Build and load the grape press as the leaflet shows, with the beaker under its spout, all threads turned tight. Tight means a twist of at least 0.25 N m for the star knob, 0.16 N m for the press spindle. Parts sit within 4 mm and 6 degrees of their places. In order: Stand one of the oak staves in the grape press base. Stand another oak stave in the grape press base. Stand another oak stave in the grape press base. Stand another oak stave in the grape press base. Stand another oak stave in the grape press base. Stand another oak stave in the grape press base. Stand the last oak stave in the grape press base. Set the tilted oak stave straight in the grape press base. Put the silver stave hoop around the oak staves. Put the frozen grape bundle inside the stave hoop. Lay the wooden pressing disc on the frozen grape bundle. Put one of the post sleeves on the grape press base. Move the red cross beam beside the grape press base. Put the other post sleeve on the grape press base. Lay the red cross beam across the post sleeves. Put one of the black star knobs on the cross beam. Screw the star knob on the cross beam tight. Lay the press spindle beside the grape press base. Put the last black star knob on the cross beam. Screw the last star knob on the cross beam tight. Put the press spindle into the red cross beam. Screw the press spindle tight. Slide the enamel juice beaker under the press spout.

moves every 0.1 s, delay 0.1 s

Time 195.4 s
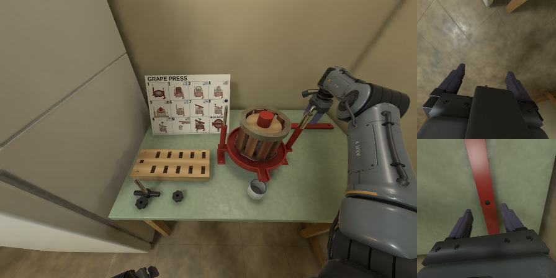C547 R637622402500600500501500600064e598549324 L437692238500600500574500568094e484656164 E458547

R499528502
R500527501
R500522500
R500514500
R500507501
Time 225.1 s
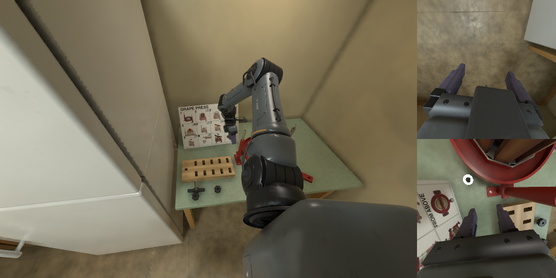C546 R539669408520596480514477404045e545548369 L448692193500600500508500600094e533657171 E415546

R514504506503518493500
R514504507503518493500
R514504507503517493500
R513504507503517493500
R513504506503516493500
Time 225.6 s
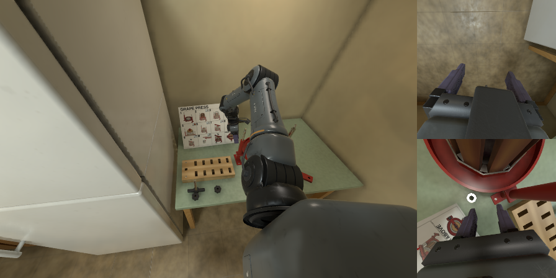C546 R547671412525594478479483404045e544554371 L448692193500600500508500600094e533657171 E415546

R508502503502509496500
R503501501501503499500
hold
hold
R505501503502507497500
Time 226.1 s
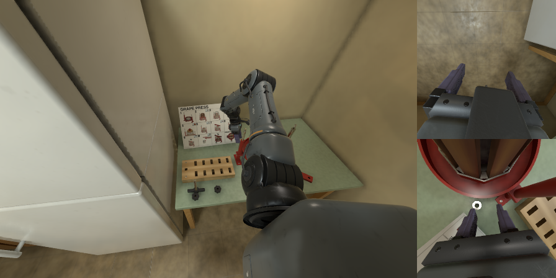C546 R551672414527593476463488408045e543557372 L448692193500600500508500600094e533657171 E415546

R510503505503513494500
R508503503502509495500
R503501501501503498500
hold
hold
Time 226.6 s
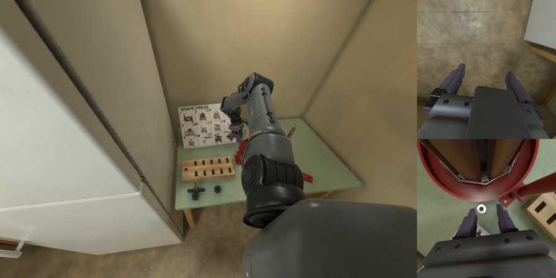C546 R553673415530592476451493413045e542560372 L448692193500600500508500600094e533657171 E415546

R505502502502506497500
R510506504503512495500
R509510504502511496500
R505511502502506497500
R502507501501503498500
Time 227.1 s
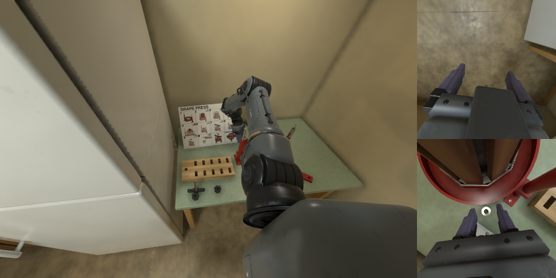C546 R556676416531592475440498420045e541564373 L448692193500600500508500600094e533657171 E415546

hold
hold
hold
hold
R500510500
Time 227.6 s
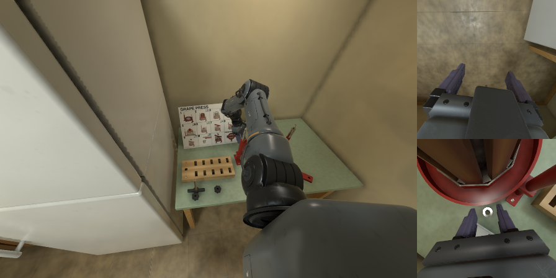C546 R557677417532591475438500421045e541567373 L448692193500600500508500600094e533657171 E415546

R500520500
R501524499
R501521500
R500516500501499501500
R499511500
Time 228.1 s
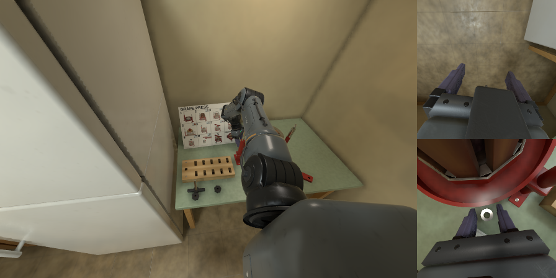C546 R557687417532591475438500421045e539574373 L448692193500600500508500600094e533657171 E415546

R500505500500500500500
hold
hold
R500500501500500500460
R500500500500500500460
